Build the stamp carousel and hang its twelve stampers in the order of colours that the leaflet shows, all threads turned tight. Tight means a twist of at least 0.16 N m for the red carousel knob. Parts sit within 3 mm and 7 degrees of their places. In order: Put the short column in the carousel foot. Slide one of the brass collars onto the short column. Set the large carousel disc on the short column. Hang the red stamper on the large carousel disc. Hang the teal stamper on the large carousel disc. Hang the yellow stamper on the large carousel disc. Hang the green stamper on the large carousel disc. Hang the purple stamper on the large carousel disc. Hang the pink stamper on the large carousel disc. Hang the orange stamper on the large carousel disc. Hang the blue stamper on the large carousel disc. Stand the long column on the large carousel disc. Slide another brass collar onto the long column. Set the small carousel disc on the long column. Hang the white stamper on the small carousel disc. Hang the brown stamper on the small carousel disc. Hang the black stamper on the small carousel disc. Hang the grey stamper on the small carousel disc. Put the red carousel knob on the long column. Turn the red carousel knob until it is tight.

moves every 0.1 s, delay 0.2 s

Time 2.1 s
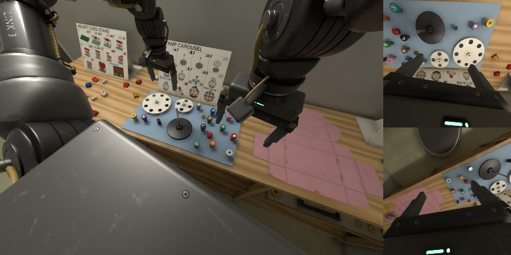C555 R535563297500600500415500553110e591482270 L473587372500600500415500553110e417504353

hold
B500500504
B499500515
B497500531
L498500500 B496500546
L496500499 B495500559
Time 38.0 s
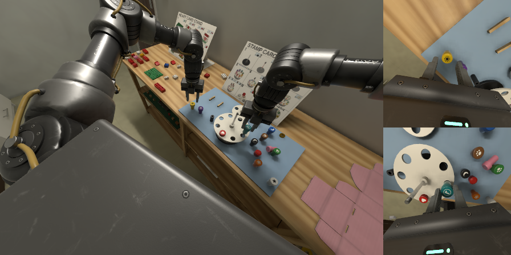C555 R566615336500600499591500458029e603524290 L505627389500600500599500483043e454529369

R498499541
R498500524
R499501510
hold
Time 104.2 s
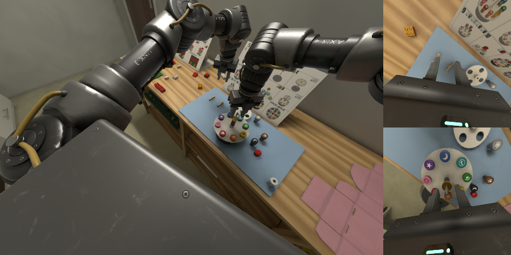C555 R554605344500600500600500509038e586518294 L547609413508598518591500459035e497529358

R526515452500506500500 L527515469500504500500
R526522453499506500500 L533520463500504500500
R525525453499506500500 L536523458500504500500
R525526452499505500500 L537523456500505500500
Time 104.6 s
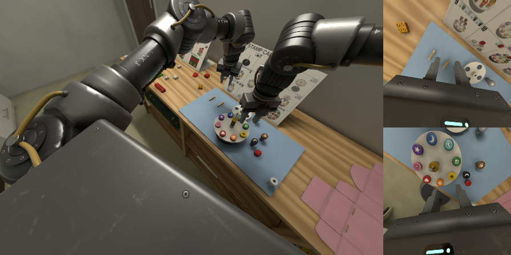C555 R560600332500600501600500504041e601512287 L551611408509598518590500457035e499530357

R525525452500505500500 L537523455500505500500
R525525452500505500500 L537522457500505500500
R525525453499506500500 L532519462500504500500
R524526453499506500503e531515477 L524515472500503500500
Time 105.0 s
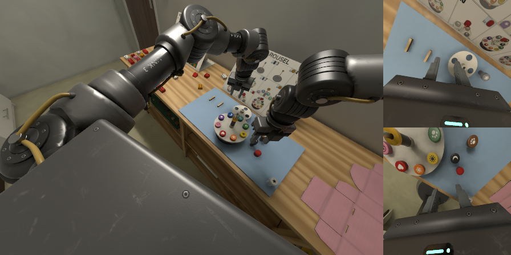C555 R570609314500600500600500497041e617518279 L565620392509598517587500452035e507534352

R524525454499506500500 L513508484
R523524455500505500500 L505504494
R520520462500504500500
R515515470500503500500
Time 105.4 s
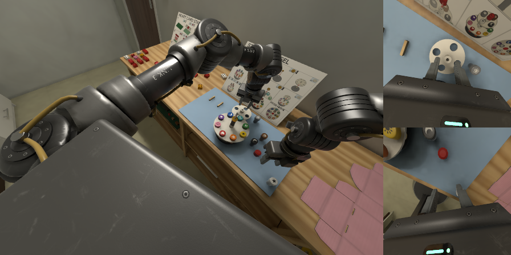C555 R581620294500600500599500488044e629524271 L577627379510598517585500447035e515539347

R509510482
hold
L499500500
hold
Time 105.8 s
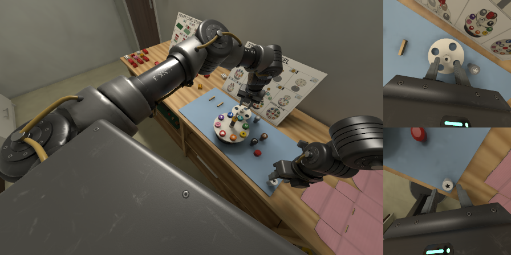C555 R587627282500600501599500484044e637530263 L577627379510598517585500447035e515539347

hold
R500500500
hold
L500505500
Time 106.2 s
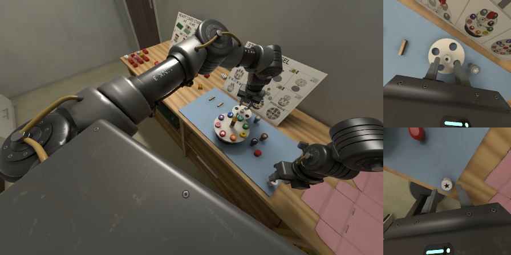C555 R587627282500600500599500484044e638530263 L577627379510598517585500447035e515539347

L500514500
L500523500
L500526500
L500522500
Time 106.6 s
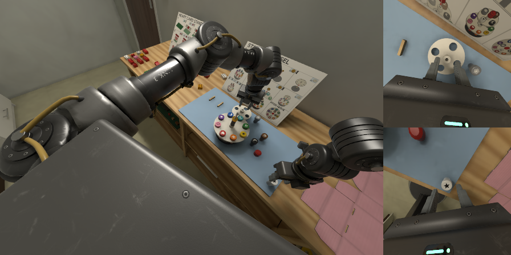C555 R587627282500600500599500484044e638530263 L577629379510598517585500447035e515540347

L500513500
L500505500
L500501500
hold
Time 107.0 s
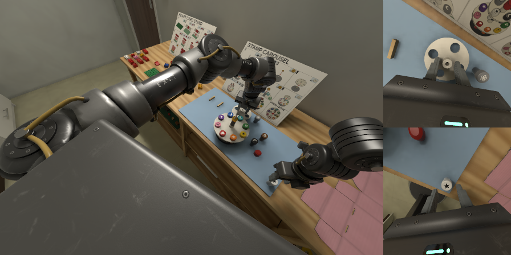C555 R587627282500600500599500484044e638530263 L577637379510598517585500447035e516546346

hold
L500500500500500500481
hold
hold
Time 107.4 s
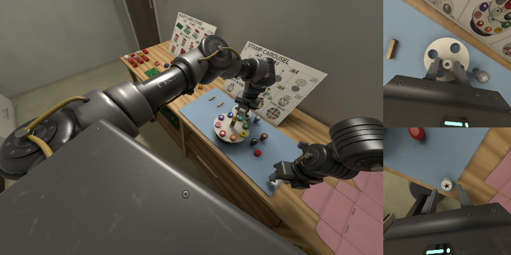C555 R587627282500600500599500484044e638530263 L577638379510598517585500447035e516547346

hold
hold
L500500499500500500492
hold
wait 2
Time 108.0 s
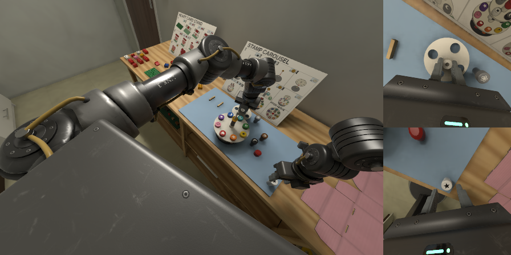C555 R587627282500600500599500484044e638530263 L577638379510598517585500447021e516547346

L500488500
L499475500
L498458498
L494448493
L491443487
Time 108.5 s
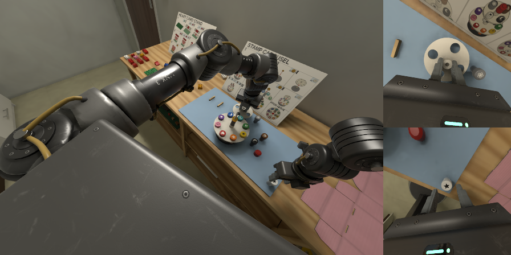C555 R587627282500600500599500484044e637530263 L577632378510598517585500447021e515544346

L486445481
L482449475
L478453470
L475459465e473461505
